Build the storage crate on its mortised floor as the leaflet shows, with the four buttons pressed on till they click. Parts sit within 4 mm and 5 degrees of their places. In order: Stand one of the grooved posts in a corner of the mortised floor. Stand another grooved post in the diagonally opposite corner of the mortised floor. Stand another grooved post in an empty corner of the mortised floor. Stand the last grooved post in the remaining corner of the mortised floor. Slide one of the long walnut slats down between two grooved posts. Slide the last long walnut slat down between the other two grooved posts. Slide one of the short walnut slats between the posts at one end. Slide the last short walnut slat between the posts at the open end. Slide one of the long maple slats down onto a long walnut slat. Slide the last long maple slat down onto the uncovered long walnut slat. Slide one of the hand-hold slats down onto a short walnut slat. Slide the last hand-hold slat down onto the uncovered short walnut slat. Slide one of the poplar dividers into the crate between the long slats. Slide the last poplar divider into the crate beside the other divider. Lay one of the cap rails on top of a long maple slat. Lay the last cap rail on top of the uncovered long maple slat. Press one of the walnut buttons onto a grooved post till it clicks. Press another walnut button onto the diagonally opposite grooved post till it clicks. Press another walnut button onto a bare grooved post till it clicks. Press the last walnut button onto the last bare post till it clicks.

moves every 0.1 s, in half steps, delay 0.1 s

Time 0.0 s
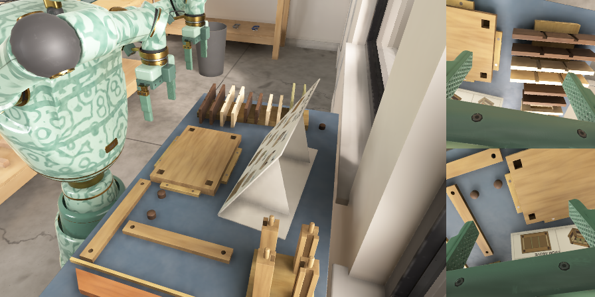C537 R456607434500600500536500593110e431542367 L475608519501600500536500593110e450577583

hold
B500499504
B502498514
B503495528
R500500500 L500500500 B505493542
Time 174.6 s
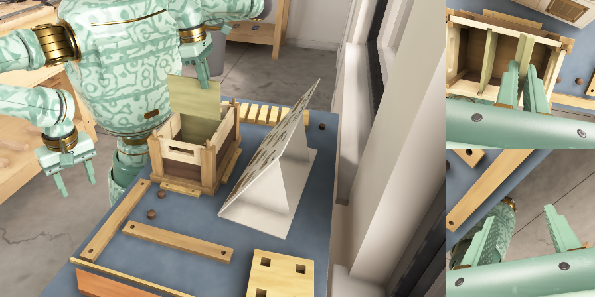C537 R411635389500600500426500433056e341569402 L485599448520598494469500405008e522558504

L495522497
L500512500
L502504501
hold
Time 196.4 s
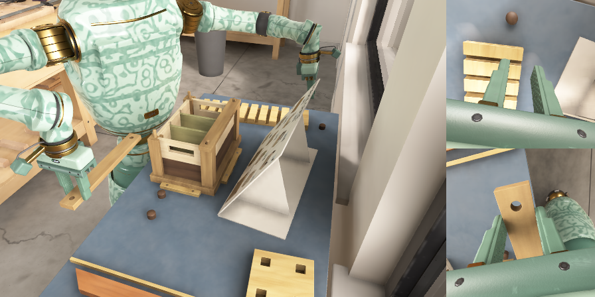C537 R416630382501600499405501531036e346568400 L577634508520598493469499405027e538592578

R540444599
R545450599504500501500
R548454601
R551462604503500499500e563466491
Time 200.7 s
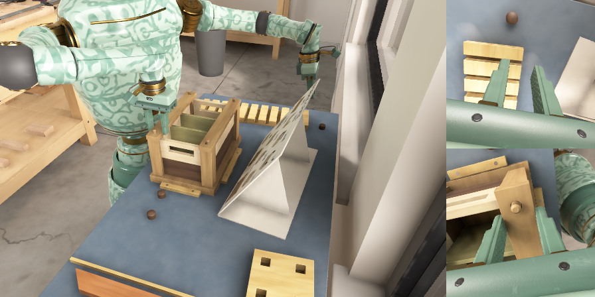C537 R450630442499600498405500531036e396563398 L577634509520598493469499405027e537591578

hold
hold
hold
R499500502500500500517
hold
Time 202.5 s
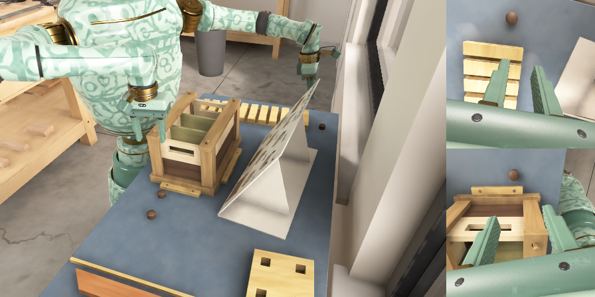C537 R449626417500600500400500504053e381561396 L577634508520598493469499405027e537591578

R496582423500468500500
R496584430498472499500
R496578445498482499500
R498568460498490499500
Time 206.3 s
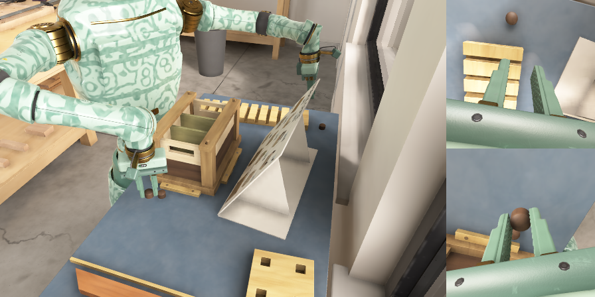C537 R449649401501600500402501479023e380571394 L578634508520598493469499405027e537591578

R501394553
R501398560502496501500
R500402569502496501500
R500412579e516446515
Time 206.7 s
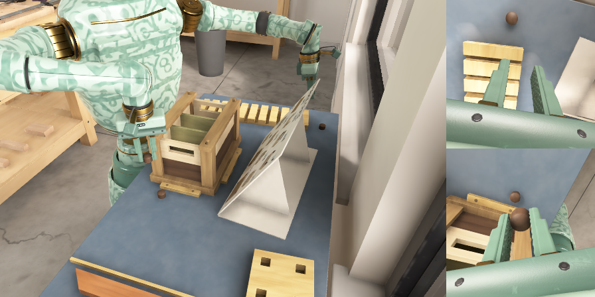C537 R449624414501600500403501476023e379558397 L577634508520598493469499405027e537591578

R500436594502498501500
R502464599502498501500
R500502584
R500532555
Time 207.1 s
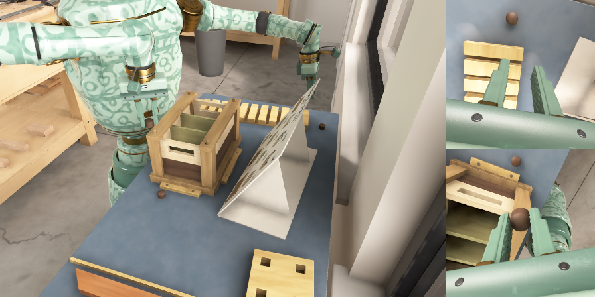C537 R449613432500600500403500474023e386552399 L577634508520598493469499405027e537591578

R500540529
R499530512
R498516503
hold
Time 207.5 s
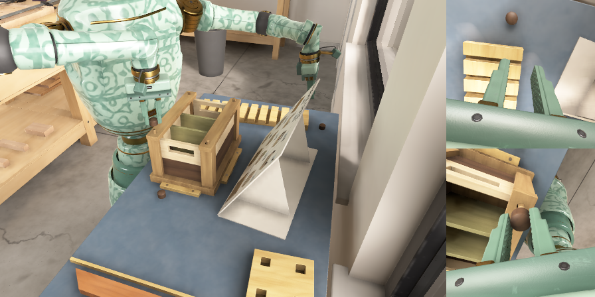C537 R449620437500600500403500474023e389555398 L577634508520598493469499405027e537591578

hold
hold
R500502500
R500504500
R500508500
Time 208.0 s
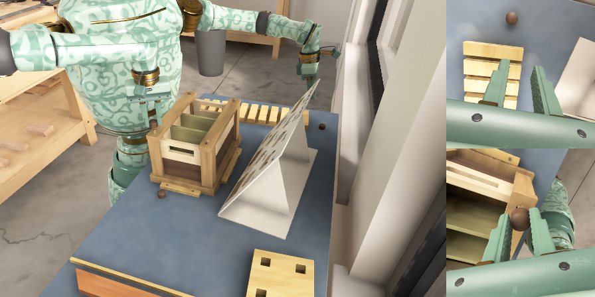C537 R448621437500600500403500474023e388556398 L578634508520598493469499405027e537591578

R500510500499498502500
R500510500
R500510500
R500510500
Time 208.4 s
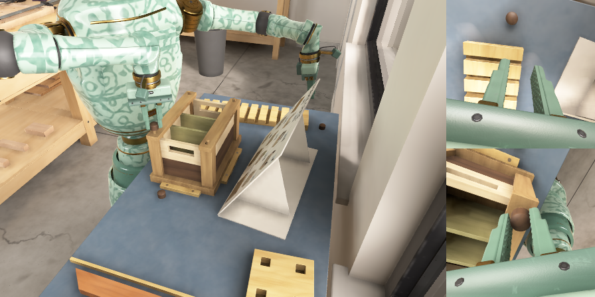C537 R449623437499600500404499474023e389556398 L578634508520598493469499405027e537591578

R499510502
R499510502
R499514502
R498516499
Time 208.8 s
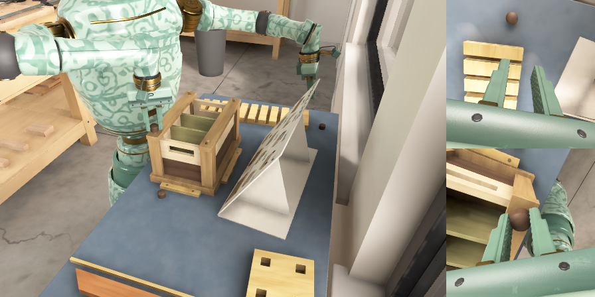C537 R449625437499600500404499474023e390558398 L577634509520598493469499405027e537591578

R498512499
R500510500
R500512500
R500514500
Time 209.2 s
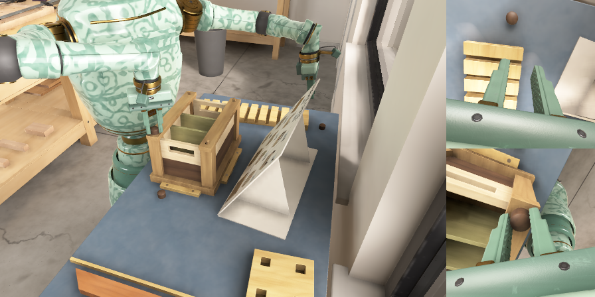C537 R448626437500600500403500474023e390559398 L577634509520598493469499405027e537591578

R500516500
hold
hold
hold
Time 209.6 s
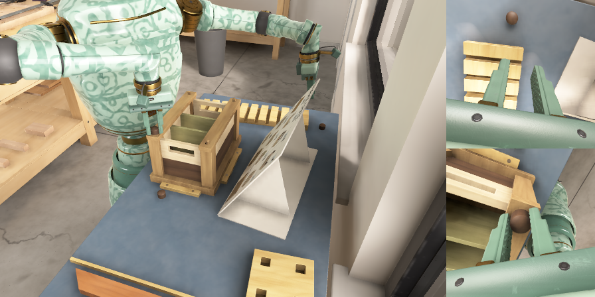C537 R449627437500600500404500474023e390559398 L577634509520598493469499405027e537591578

R500500500
hold
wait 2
R500500500500500500522 L499498502500500500517
hold
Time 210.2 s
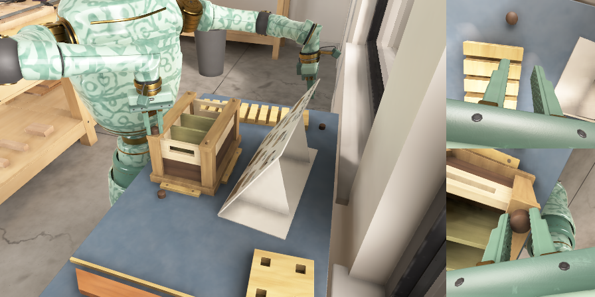C537 R449627437500600500404500474023e390559398 L577634508520598493469499405027e537591578

L500500500
hold
hold
R499492502 L509506501501494503500
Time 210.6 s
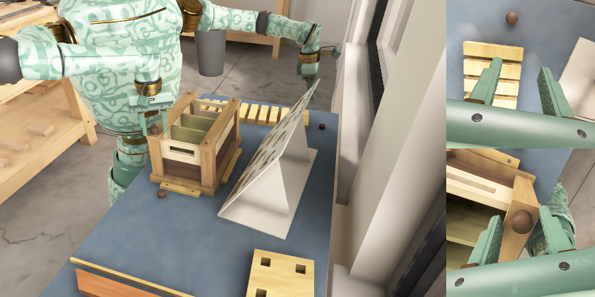C537 R449627437499600500404499474045e390559398 L578634508520598493469499405044e537591578

R497480501 L522516503501484506500
R498456499 L544534503504466512500
R499434494 L562550505504446519500
R495426478 L562562505502440523500
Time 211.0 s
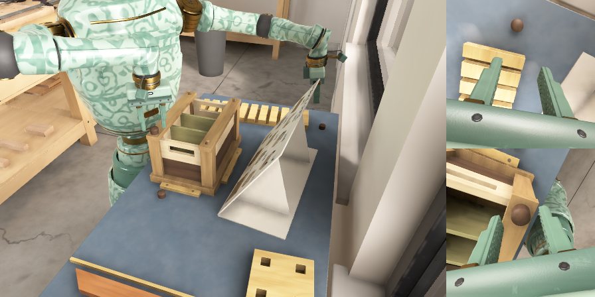C537 R448621437500600500404500474045e389557398 L584639509513599497486499401044e538593573

R488436456 L548562503501448520500
R480468432 L528550502501464513500
R475506411 L512534501499480504500
R473538403 L502520501
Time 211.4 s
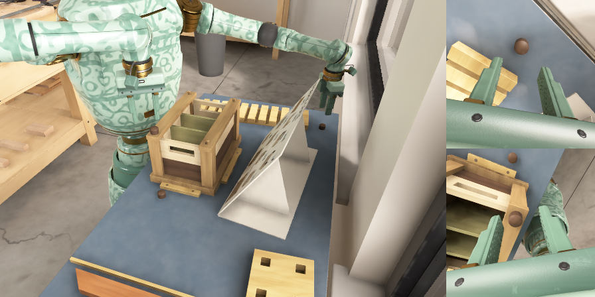C537 R446611426500600500404500473045e381551399 L593651509500600500519500402044e540597559

R473554403
R475564407
R477570411
R480568422
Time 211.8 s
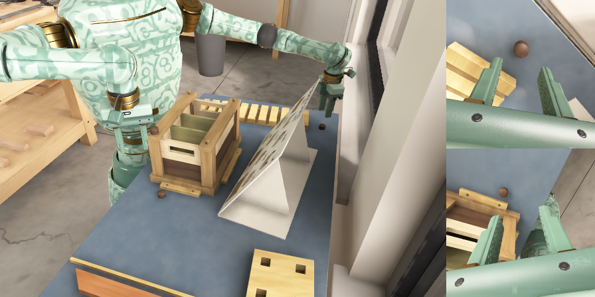C537 R441624404500600501404500474045e370560396 L593653509500600500520499402044e539598559

R483558436
R486544455
R491528470
R497514486
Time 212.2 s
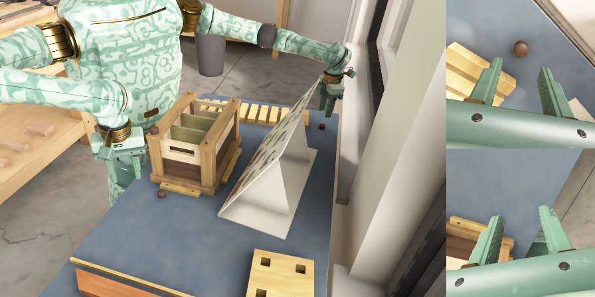C537 R438634395499600501404500474045e368564395 L593653509500600500520499402044e539598559

hold
R500500500
hold
hold
L502508501
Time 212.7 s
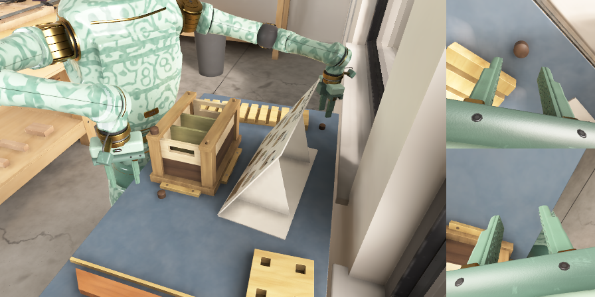C537 R438635393500600500404500474045e368565395 L593653509500600500520499402044e539598559

L503522499
L503540499
L503554499
L502556501
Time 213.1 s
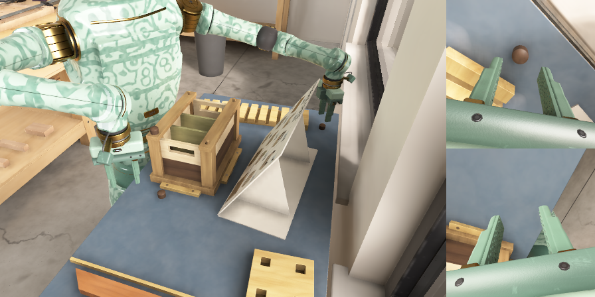C537 R438635393500600500404500474045e368565395 L593661509500600500520500402044e539601557

L500544500
L498530499500500500500
L499522502
L500512500
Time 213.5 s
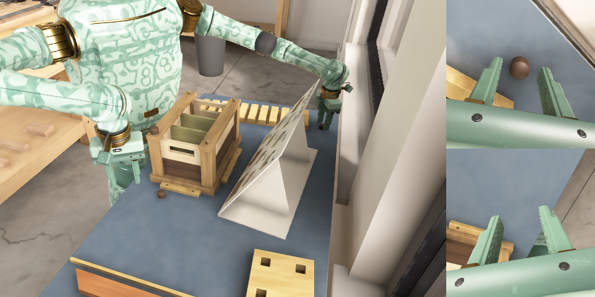C537 R438635393500600500404500474045e368565395 L593668509500600500520500402044e538603555

L500504500
hold
hold
L499500502500500500460
L499500502500500500460
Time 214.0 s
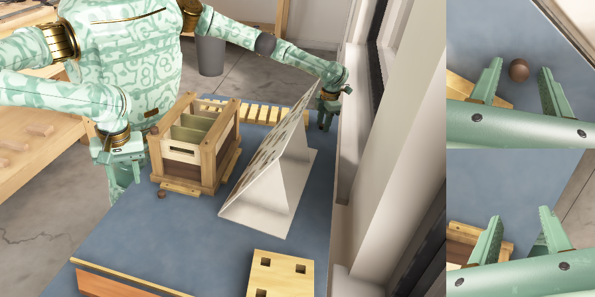C537 R438635393500600500404500474045e368565395 L594669509500600500520500402044e538604554

L499498502500500500467
L500498500
L500498500
L500488500
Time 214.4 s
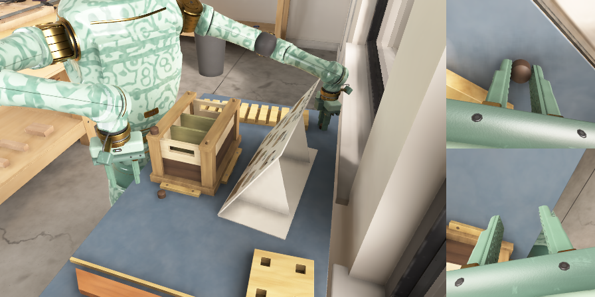C537 R438635393500600500404500474045e368565395 L594669509500600500520500402023e538604554

L499474502
L497458501
L494446498
L476434493
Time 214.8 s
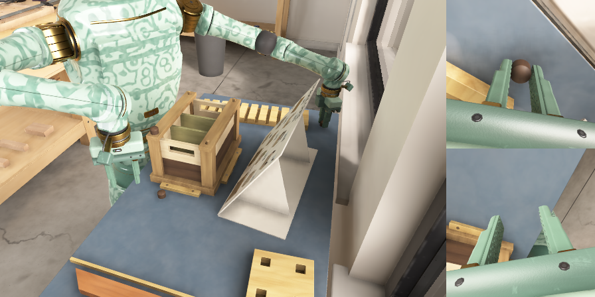C537 R438635393500600500404500474045e368565395 L593663509500600500520500402023e538601557

L450426489
L429424484
L418428482
L412434478
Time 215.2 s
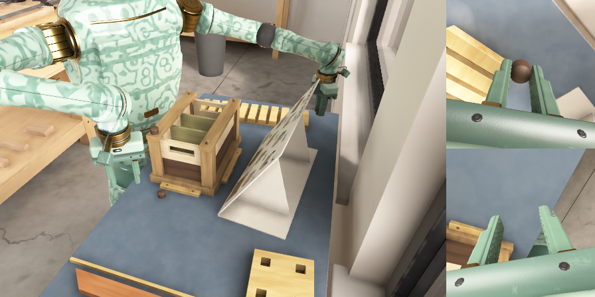C537 R438635393500600500404500474045e368565395 L585650507501600500520499402023e539598564

L412436478
L410436477501498503500
L410436477
L411436475501498503500
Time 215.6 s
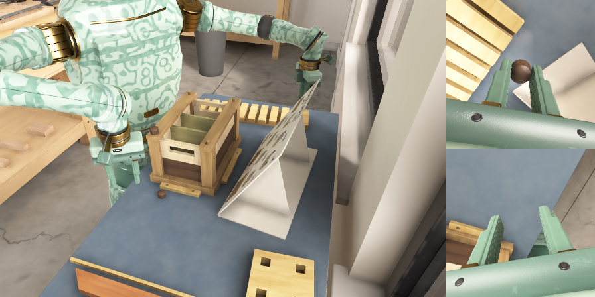C537 R438635393500600500404500474045e368565395 L565635502501600500521499402023e540590569

L411436475501498503500
L409438474501496503500
L409442474
L406446472501496503500
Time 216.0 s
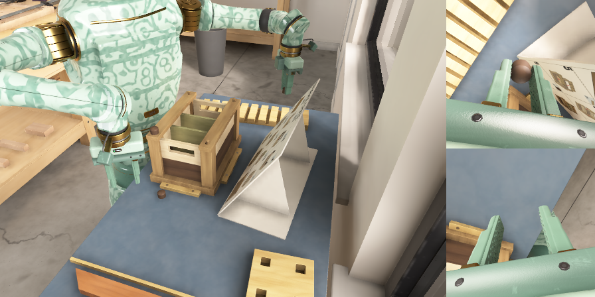C537 R438635393500600500404500474045e368565395 L547622496501600500523499403023e541583566

L402452471
L397462470501498503500
L394472471501498503500
L396486469
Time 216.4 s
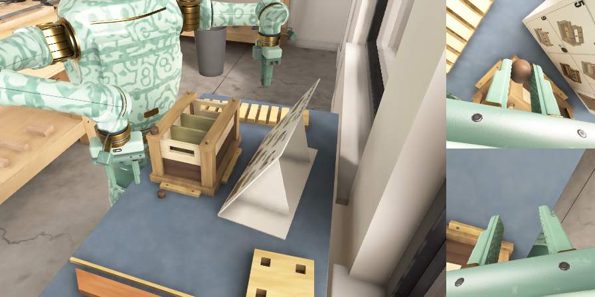C537 R438635393500600500404500474045e368565395 L529614491501600500524500403023e542578559

L397500470
L419520478
L445538485499500502500
L469540492
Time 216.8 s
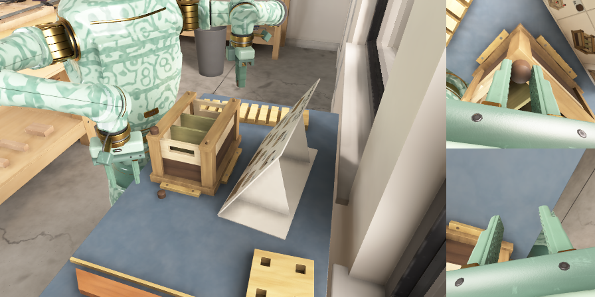C537 R438635393500600500404500474045e368565395 L508615485500600500525500403023e542576546

L487530498
L496518499
hold
L500500500
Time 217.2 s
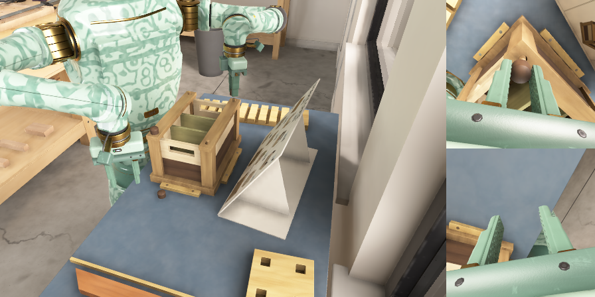C537 R438635393500600500404500474045e368565395 L506621484499600500525500403023e542579545

hold
hold
L502500501
L504504501498498499500
L506508499
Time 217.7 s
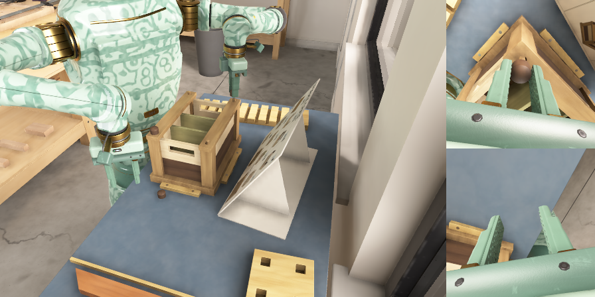C537 R438635393500600500404500474045e368565395 L507621484500600499525500403023e542580546

L503510499
L500510500
L499512502
L499512502
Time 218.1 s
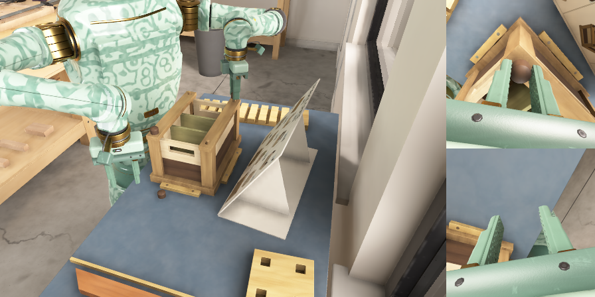C537 R438635393500600500404500474045e368565395 L507623484500600499526499403023e542582546

L499510502
L500512500
L500512500
L499510502
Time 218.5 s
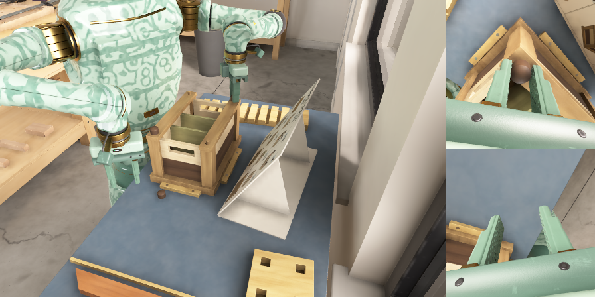C537 R438635393500600500404500474045e368565395 L507626484500600499526499403023e542583546

L499510502
L502512501
L502514501
hold
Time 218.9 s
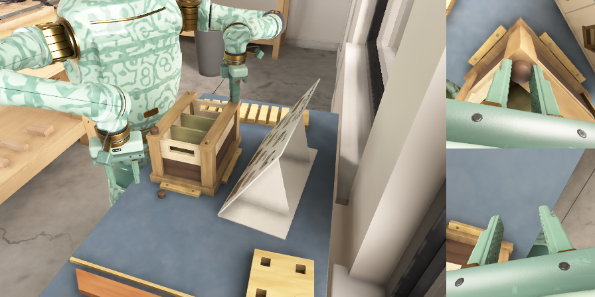C537 R438635393500600500404500474045e368565395 L507626484500600499526499403023e542584547

hold
hold
L500500500
hold
hold
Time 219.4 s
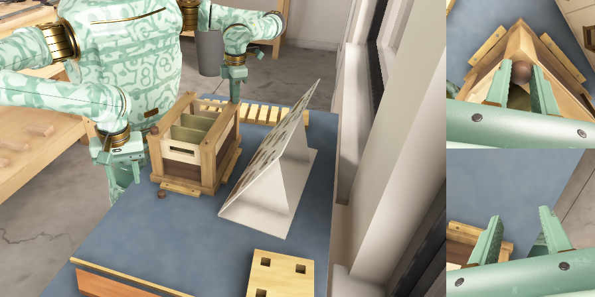C537 R438635393500600500404500474045e368565395 L507627484500600499526499403023e542584546

hold
hold
L500500500500500500521
hold
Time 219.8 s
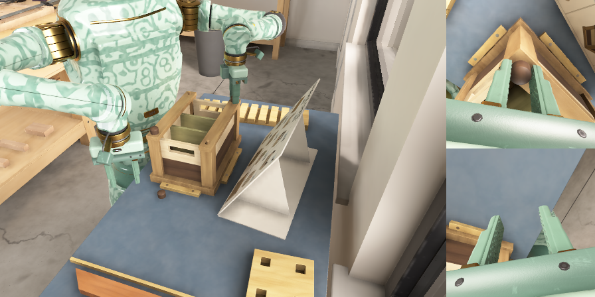C537 R438635393500600500404500474045e368565395 L507627484500600499526499403037e542584546

hold
hold
L499496502
L501490503
L501478503
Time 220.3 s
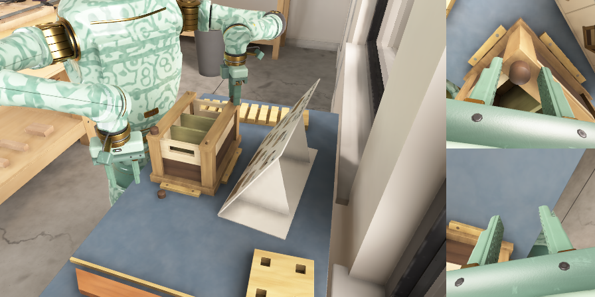C537 R438635393500600500404500474045e368565395 L507626484500600499526499403044e542583546

L500462500
L500450500
L500448500
L500456500
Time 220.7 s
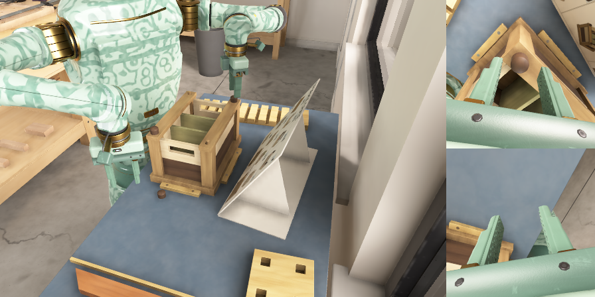C537 R438635393500600500404500474045e368565395 L507618484500600499526499403044e542578546

L500468500
L500482500
L499492502
hold
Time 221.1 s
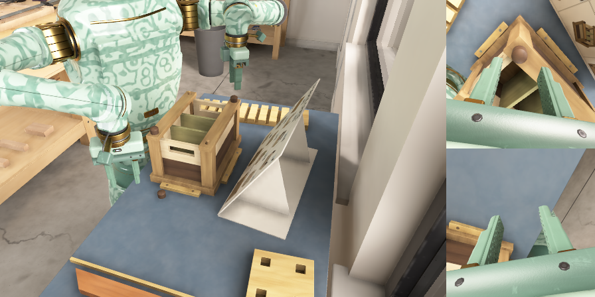C537 R438635393500600500404500474045e368565395 L507613484500600499526499403044e542573546

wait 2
B500499501
B500494505
B501487512
B501479519
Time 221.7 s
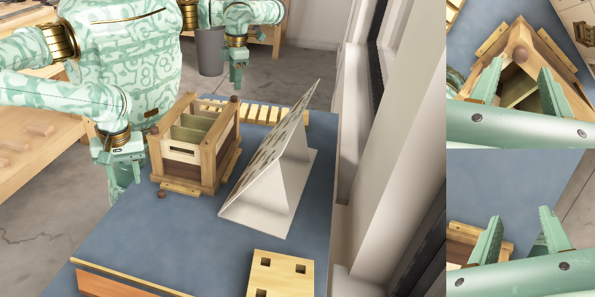C537 R438635393500600500404500473045e368565394 L507613484500600499526499403044e541573546

B502472525
B502466532
B503460538
B504453543
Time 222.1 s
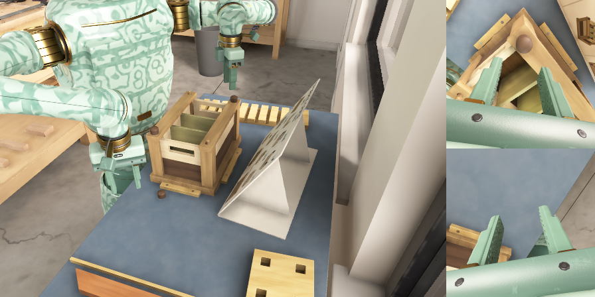C537 R440635387500600500406500467045e370565384 L502613483500600499533499406044e532573547

B505447548
B505443553
B505440556
B506437558
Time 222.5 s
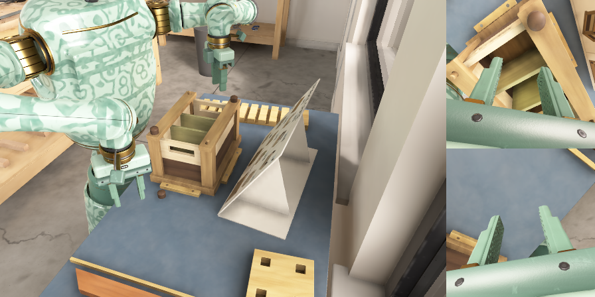C537 R445635376500600500412500452045e378565359 L492613480500600499547499412044e509573548

B506435559
B507433562
B507434562
B506435560
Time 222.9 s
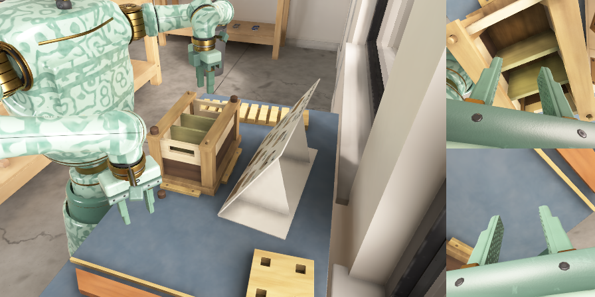C537 R452635365500600500420500440045e387565341 L482613475500600499560499420044e492573546

B506435560
B506438557
R498500499 B505442553
B504446549
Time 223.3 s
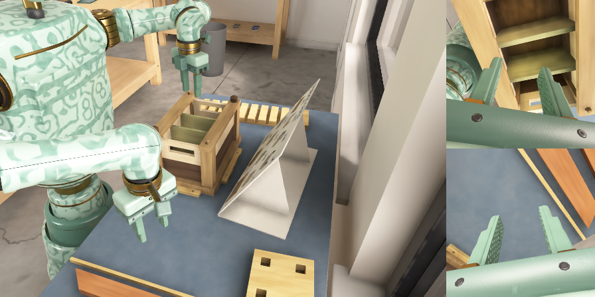C537 R462635355500600500432500427045e401565320 L473612469501600499573499431044e470573540

B504450546
B504457540
B503463535
B502468529
